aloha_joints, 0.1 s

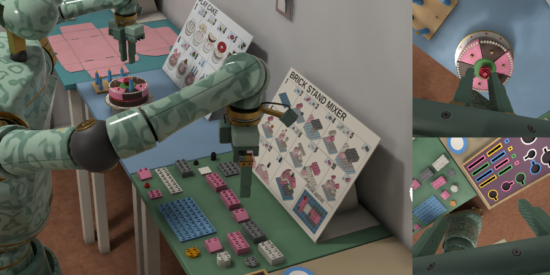R joints 134 41 -101 61 -127 138 148, 603 -356 339, 0 0 -100, 0 -100 0, 110. L joints 124 105 -95 109 137 -130 -79, 344 560 172, 0 -1 -100, 77 -64 1, 23. Torso joints 197. Base. Camera 461 -1454 1081, 6 86 -51, 100 -6 1
[2.162, 1.839, -1.665, 1.897, 2.391, -2.269, -1.381, 0.21, 2.338, 0.716, -1.755, 1.069, -2.224, 2.407, 2.587, 1.00, 0.197, 0.000, 0.000, 0.000]

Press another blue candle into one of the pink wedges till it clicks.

[2.256, 1.859, -1.793, 1.690, 2.257, -2.199, -1.652, 0.21, 2.343, 0.715, -1.758, 1.068, -2.224, 2.410, 2.584, 1.00, 0.196, 0.000, 0.000, 0.000]
